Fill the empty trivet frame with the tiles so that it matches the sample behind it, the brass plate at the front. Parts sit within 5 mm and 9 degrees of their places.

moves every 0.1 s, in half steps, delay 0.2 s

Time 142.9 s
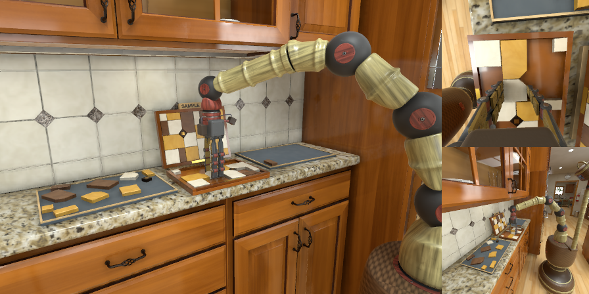C514 R493579491500600501447500585054e583487442

R504498499
hold
R502490500
R502476500
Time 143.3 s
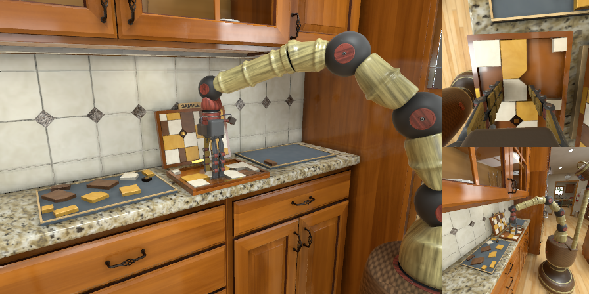C514 R493579492500600501447500585061e583487442

R507470503
R516474507500498500500
R530480514498494500487
R544484523498490500500
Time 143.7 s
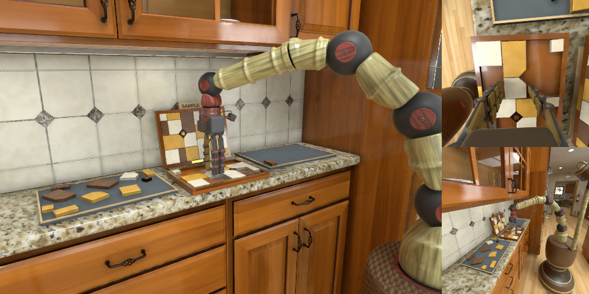C514 R493575492500600501447500585061e584486442

R561488531500486500475
R572494537500482500500
R574500536500484500500
R563504531500486500500
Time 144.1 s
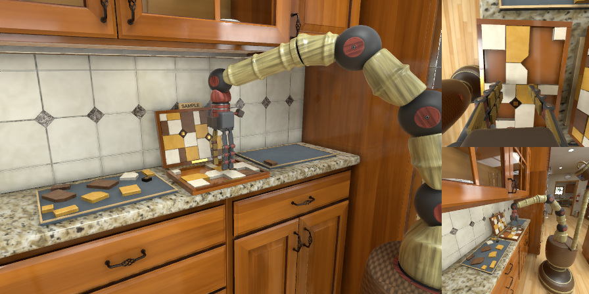C514 R502573497500600500440500580061e589484442

R544502523502490500500
R530502514501494498500
R516500507
R509500502500498500500
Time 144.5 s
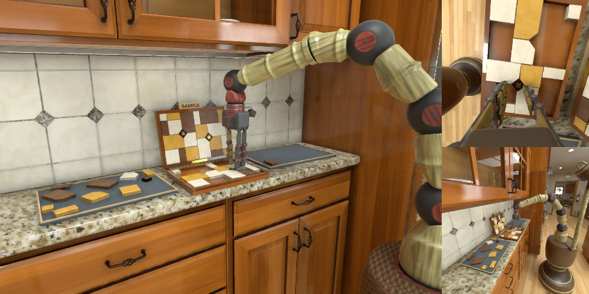C514 R513574502500600500433500574036e597481442

hold
hold
hold
B500502500
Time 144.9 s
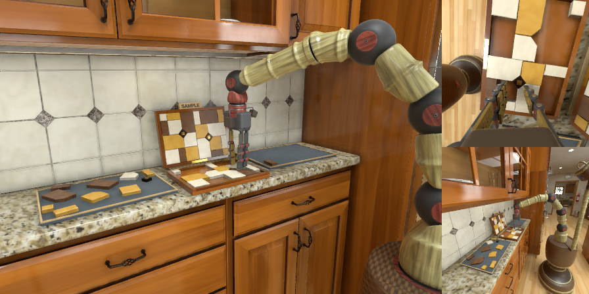C514 R515575503500600500432500573036e598480442

B502507500
B505514500
B507522500
B510531500
B512538501
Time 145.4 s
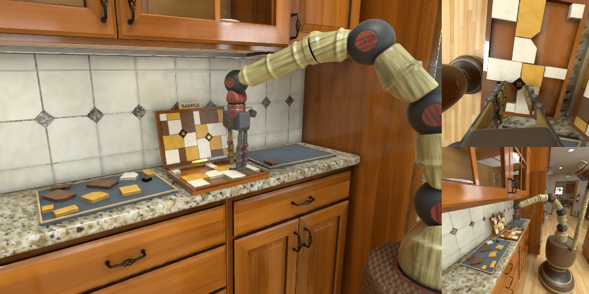C514 R513574502500600500432500573036e595480441

B514545501
B516551501
B518557500
B519562500
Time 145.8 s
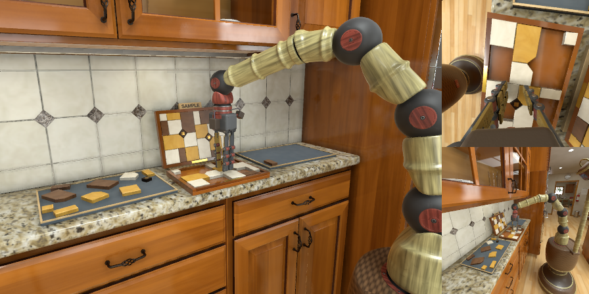C514 R500575493500600500432500573036e582480432

B520566501
B522569501
B523571501
B523572501
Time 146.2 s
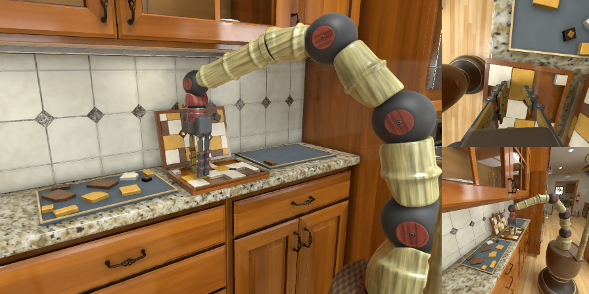C514 R478575478500600500432500573036e561480418

B523573501
B523573501
B522572500
B521569500
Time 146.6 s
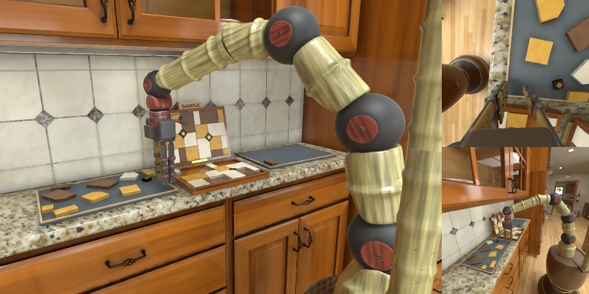C514 R453575461500600500432500573036e536480400

B521566501
B520562501
B518557501
B516551500
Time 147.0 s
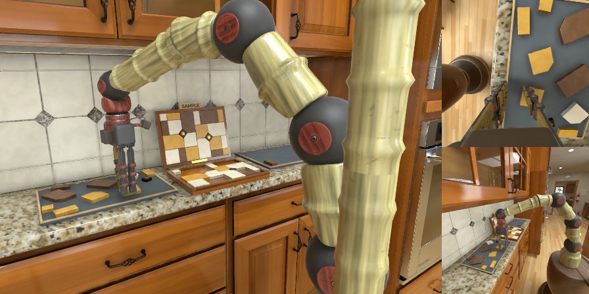C514 R428575444500600500432500573036e511480384

B514545500
B512539500
B510531501
B508523501
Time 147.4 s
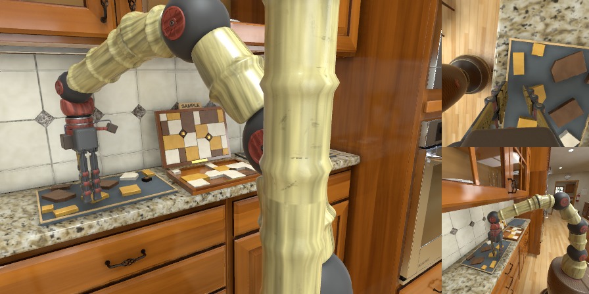C514 R409575431500600500432500573036e493480371

B505515500
B502508499
hold
hold
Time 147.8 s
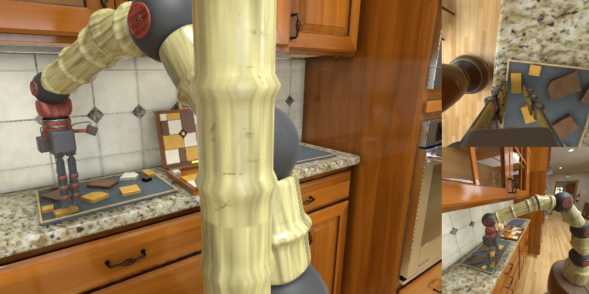C514 R400575425500600500431500573036e484480365

hold
hold
hold
hold
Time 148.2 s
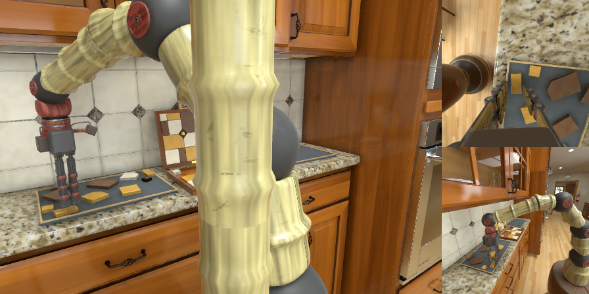C514 R400574425500600500432500573036e483480365

hold
R500502500
R498506499
R495512497500502500500
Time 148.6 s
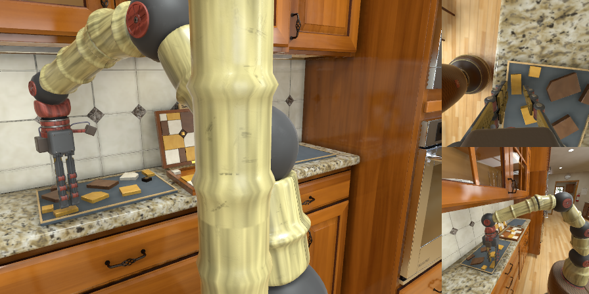C514 R400575425500600500432500573036e483480365

R497514497
R500514498
R500512500
R502508500
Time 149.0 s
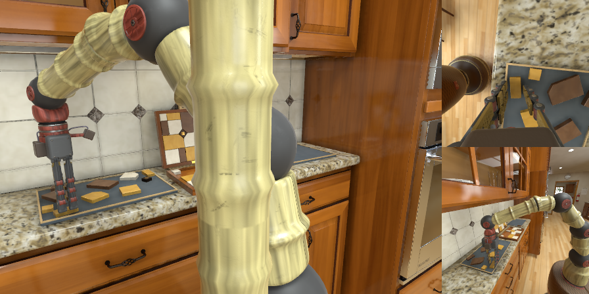C514 R399578424500600500432500574036e482481365

R502504500
hold
hold
R504496499500500500487
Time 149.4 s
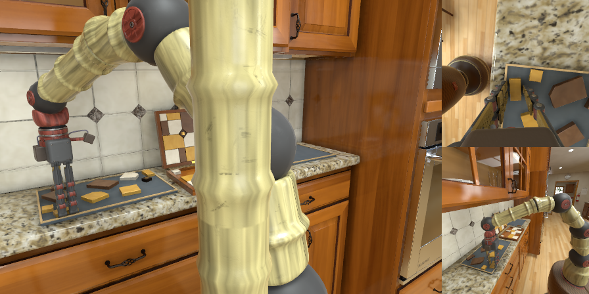C514 R398580424500600500432500574036e481482365

hold
hold
R502498501
hold
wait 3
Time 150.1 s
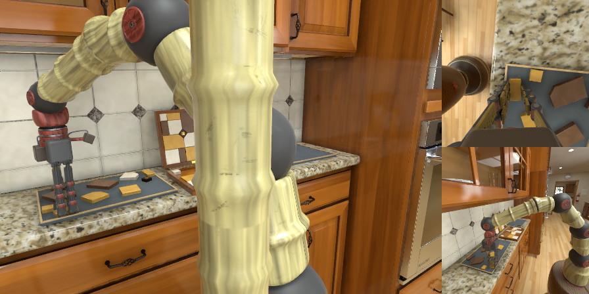C514 R398580424500600500432500574027e481482365

R502490500500500500495
R502480500
R507468503
R512464509
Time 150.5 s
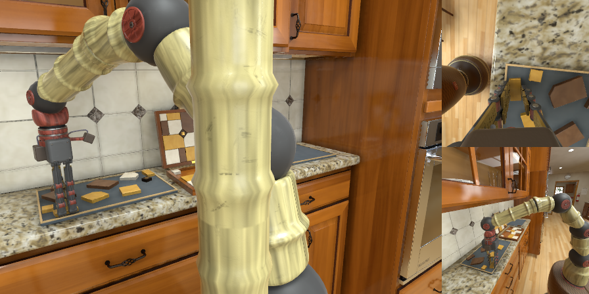C514 R398579424500600500432500574026e481482365

R523470521498502500500
R537482535
R556492545500504500500
R574496553
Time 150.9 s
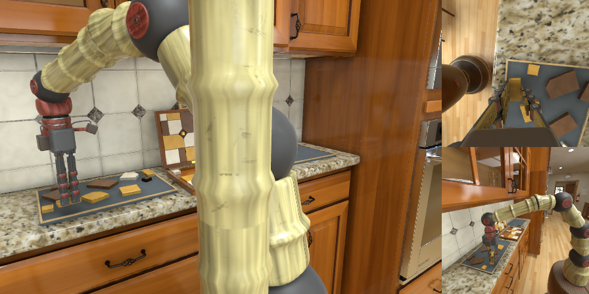C514 R401573427500600500433500574026e483480365

R589496555502504500500
R597496556500506500500
R600498553500506500500
R602498550502506500500
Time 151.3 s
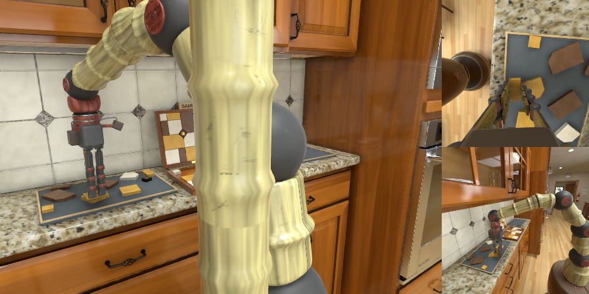C514 R416573437500600500435500576026e489479367

R602496550501506498500
R600496551
R598498557500504498500
R593498563501506498500
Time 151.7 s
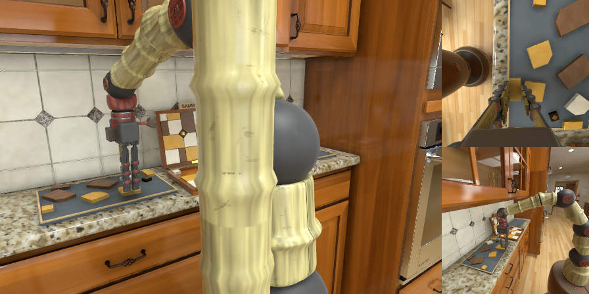C514 R436573448499600500438500578026e498477367

R586496570501506498500
R578496578502504500500
R567498587502504500500
R559498593502506500500
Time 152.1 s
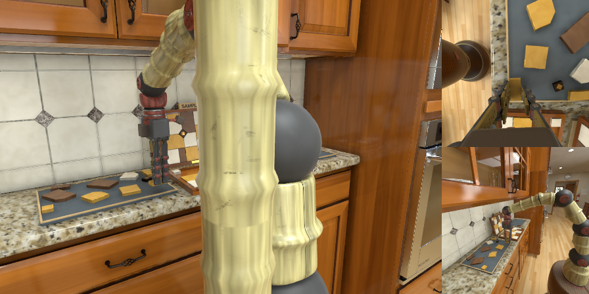C514 R454573461500600500441500580026e503477371

R548496600501506498500
R536496602501506498500
R525496601502504500500
R515496593502504500500
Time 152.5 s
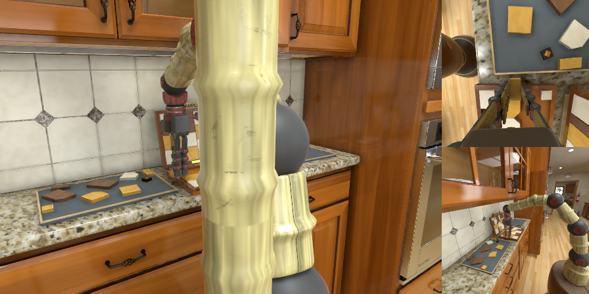C514 R466573481500600499444501583026e504481383

R510496580502504500500
R504496563
R502496545502502501500
R502498526
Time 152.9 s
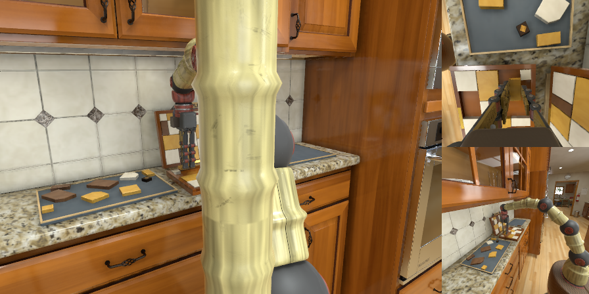C514 R469573500500600499446501584026e502490399

R501498512
hold
hold
hold
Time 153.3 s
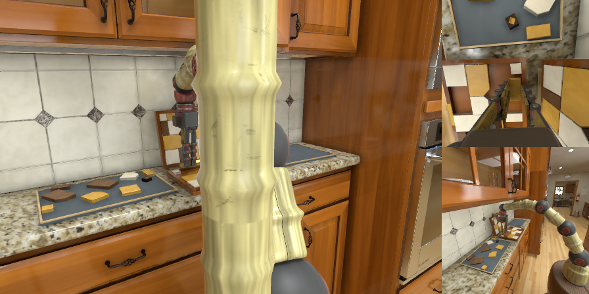C514 R469574505500600500447500585026e502494405

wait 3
R499496496
R499496494
hold
R499496494
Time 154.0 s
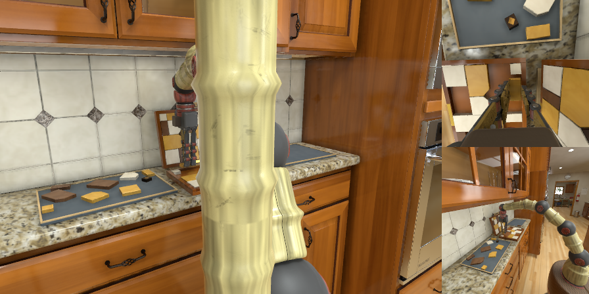C514 R469574505500600500447500585026e501495405

hold
hold
R500498498500502500500
R500500498
R498504499
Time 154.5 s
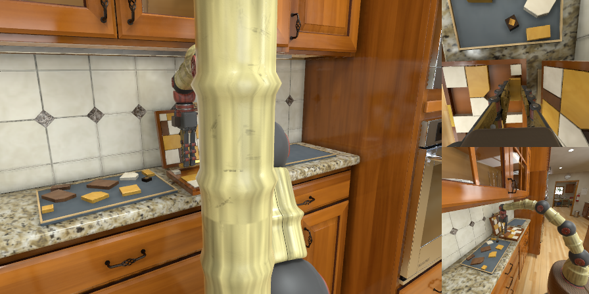C514 R469574505500600500447500585026e501494405

R499506496
R499512496
R500514498
R498510499
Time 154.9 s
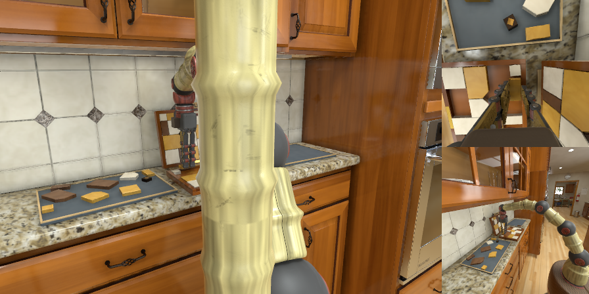C514 R468575505500600500447500585026e501495405

R498502499
hold
R500496498
hold
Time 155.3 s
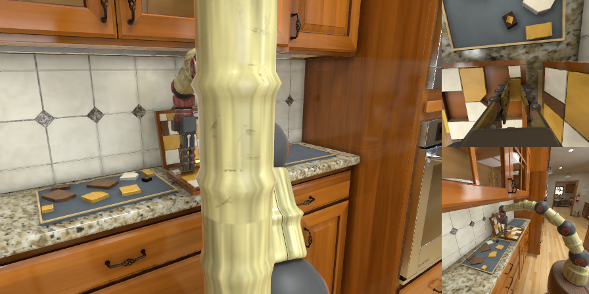C514 R468578505500600500447500585026e501495406

hold
hold
R501496496502500500510
R501496496502500500507
hold
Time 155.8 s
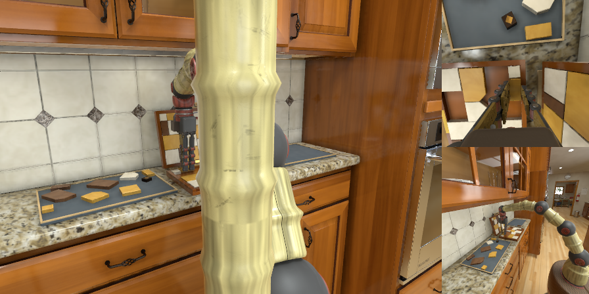C514 R468578505500600500447500585026e501496406

hold
hold
hold
R501492498
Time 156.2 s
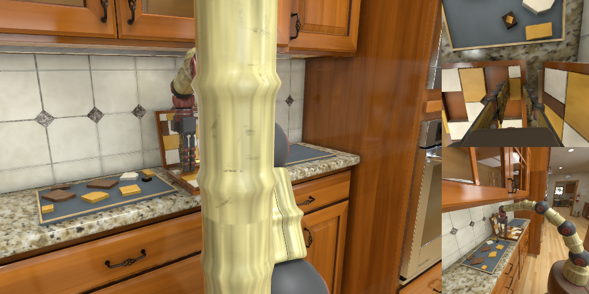C514 R468578505500600500447500585036e501495405

R501482496
R498478492500502500500
R493480487500504500500
R483486479500508500506
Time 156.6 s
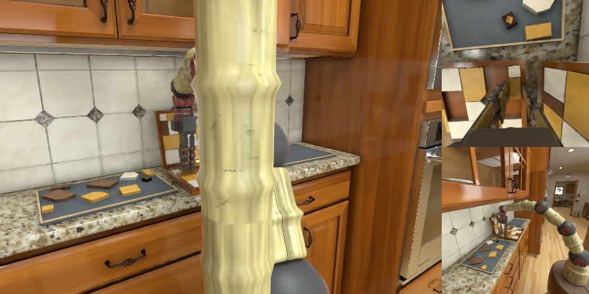C514 R468577505500600500447500585033e501495405

R470490468500512500500
R452490462500518500512
R433492460500524500500
R418496466500528500513
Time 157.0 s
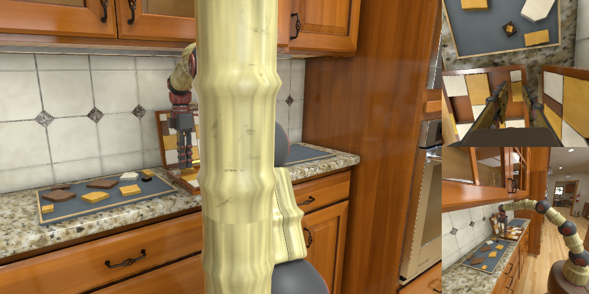C514 R465575502500600500452500588034e500493403

R408498476500530500500
R404496485498530500509
R401496490499530502500
R406498491500530502509
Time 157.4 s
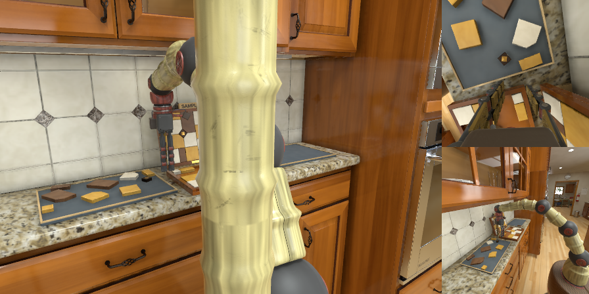C514 R449574495501600501469500595052e493493400

R414498491500528502500
R428498490500522500500
R444502490500518502500
R461506491500514502500
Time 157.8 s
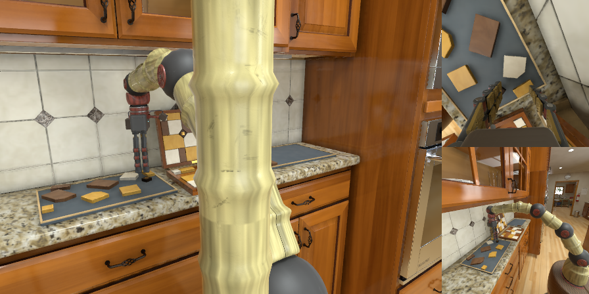C514 R430574494501600500490500599064e483499403

R476504493500508502500
R488502494500504500500
hold
R499498496
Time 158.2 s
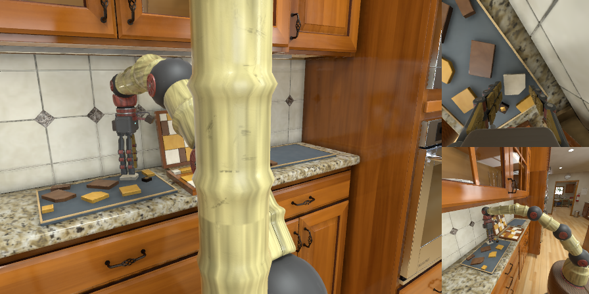C514 R421576493500600500500500600064e478503405

hold
hold
R499502496
R497508497
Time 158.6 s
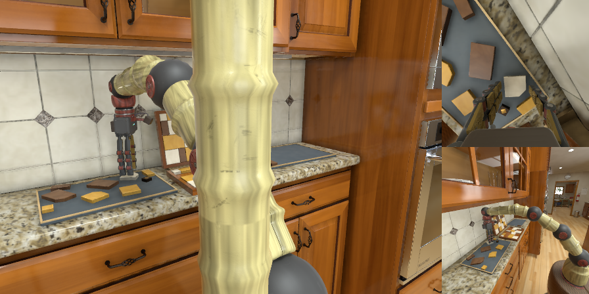C514 R420576493500600500501500600064e478504405

R497512497
R497514497
R499510496
R501506496
